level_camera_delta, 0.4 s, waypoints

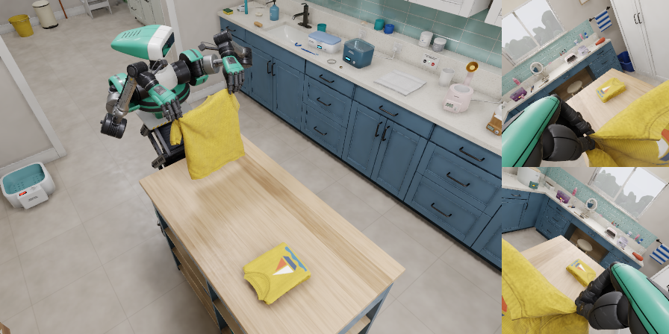R -323 763 1102, 23 97 -4, 72 -20 -66, 0, tips 15 45 124, 22 53 126, 4 48 126, -13 47 122, -28 49 109. L -120 756 1260, -4 97 -25, -45 21 87, 0, tips 15 -42 125, 21 -55 127, 4 -49 126, -13 -47 122, -27 -49 109. Base. Camera 1200, -3 69 72, 100 5 0

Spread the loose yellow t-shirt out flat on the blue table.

R492478488500500500500t507544469i496470485m501485491 L492480490501500500500t508451467i497530485m502515491r500500500l500499500 B500500500
